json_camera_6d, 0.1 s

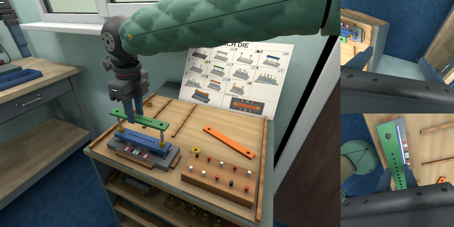R -100 5 497, 3 83 56, 45 -51 73, 30. L -427 -169 458, 3 83 56, -93 -19 32, 110. Base. Camera 431, -3 -83 -56
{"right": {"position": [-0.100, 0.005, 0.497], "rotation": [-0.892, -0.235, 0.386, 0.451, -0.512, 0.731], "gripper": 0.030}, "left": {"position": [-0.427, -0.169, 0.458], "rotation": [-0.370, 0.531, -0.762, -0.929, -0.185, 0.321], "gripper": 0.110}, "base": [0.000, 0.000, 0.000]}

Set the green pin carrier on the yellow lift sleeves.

{"right": {"position": [-0.100, 0.008, 0.499], "rotation": [-0.891, -0.236, 0.387, 0.453, -0.512, 0.730], "gripper": 0.019}, "left": {"position": [-0.427, -0.168, 0.458], "rotation": [-0.370, 0.531, -0.762, -0.929, -0.185, 0.322], "gripper": 0.110}, "base": [0.000, 0.000, 0.000]}
